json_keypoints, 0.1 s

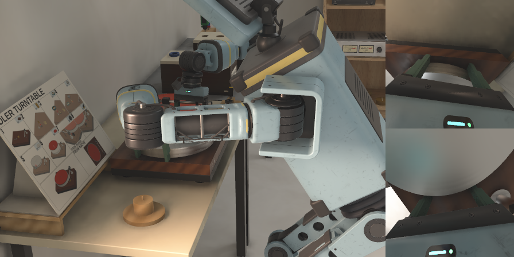R 441 -254 91, 3 20 -98, 98 -18 -1, 90. L 492 33 90, -3 -21 -98, 99 -16 0, 90. Base. Camera -40 1573 856, 23 -89 -39, -97 -23 -5
{"right": {"points": [437.3, -277.3, 208.3, 386.7, -243.9, 91.0, 495.2, -263.4, 90.4]}, "left": {"points": [496.1, 57.6, 206.8, 546.4, 24.2, 89.4, 437.8, 41.3, 89.6]}, "base": [0.0, 0.0, 0.000]}

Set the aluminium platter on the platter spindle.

{"right": {"points": [435.3, -285.4, 214.4, 384.9, -251.1, 97.3, 493.4, -270.4, 96.8]}, "left": {"points": [497.5, 65.4, 212.6, 547.4, 31.5, 95.2, 438.6, 47.7, 95.8]}}
